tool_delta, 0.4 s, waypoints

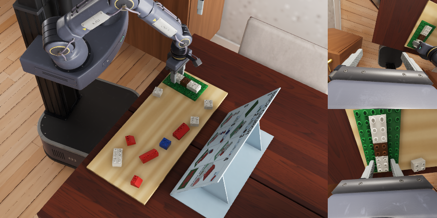R 91 1356 1162, -1 100 0, -59 0 -81, 45. L 191 1145 1366, 0 100 0, -36 0 -93, 110. Base. Camera 1391, 2 81 59, 100 -3 0

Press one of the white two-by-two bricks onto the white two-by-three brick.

R503503480500500499500 L500500500500500500500 B500500500
